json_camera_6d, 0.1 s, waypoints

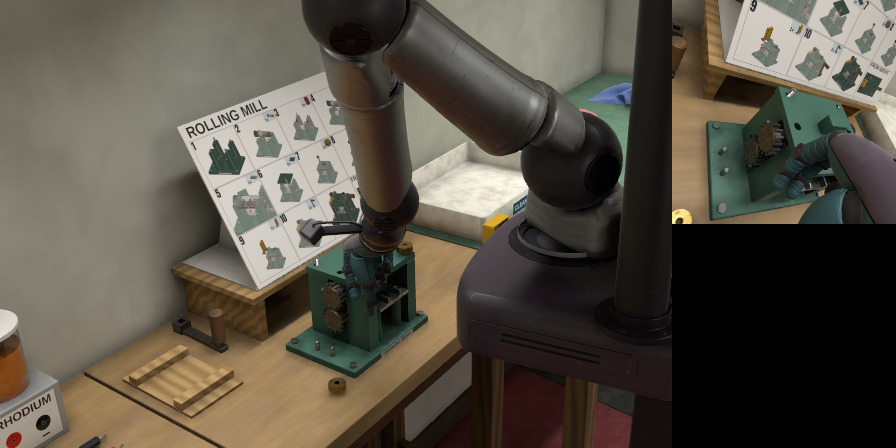R 42 113 1301, 7 90 43, -25 -40 88, 36, tips 15 21 124, 24 72 125, 6 73 125, -10 40 66, -21 39 59. Camera 798, -6 -91 -42
{"arm": {"position": [0.042, 0.113, 1.301], "rotation": [-0.966, 0.170, -0.193, -0.246, -0.399, 0.883], "gripper": 0.036, "thumb": [0.015, 0.021, 0.124], "index": [0.024, 0.072, 0.125], "middle": [0.006, 0.073, 0.125], "ring": [-0.010, 0.040, 0.066], "little": [-0.021, 0.039, 0.059]}}

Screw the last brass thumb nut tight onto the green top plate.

{"arm": {"position": [0.006, 0.173, 1.303], "rotation": [-0.617, 0.370, -0.694, -0.784, -0.220, 0.580], "gripper": 0.035, "thumb": [0.015, 0.021, 0.124], "index": [0.024, 0.072, 0.125], "middle": [0.006, 0.073, 0.125], "ring": [-0.010, 0.041, 0.065], "little": [-0.021, 0.039, 0.059]}}
